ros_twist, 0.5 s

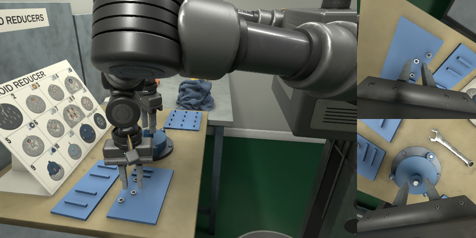R 538 19 931, 0 0 -100, 73 -68 0, 42. L 508 257 894, 0 0 -100, 97 26 0, 26. Base. Camera 300 713 1306, 17 -89 -43, -98 -19 0

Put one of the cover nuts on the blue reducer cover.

right_twist: {linear: {x: -0.097, y: -0.204, z: 0.050}, angular: {x: 0.00, y: 0.00, z: 0.00}}
right_gripper: {position: 0.042}
left_twist: {linear: {x: -0.001, y: -0.002, z: -0.004}, angular: {x: 0.00, y: 0.00, z: 0.01}}
left_gripper: {position: 0.026}
cmd_vel: {linear: {x: 0.000, y: 0.000}, angular: {z: 0.000}}
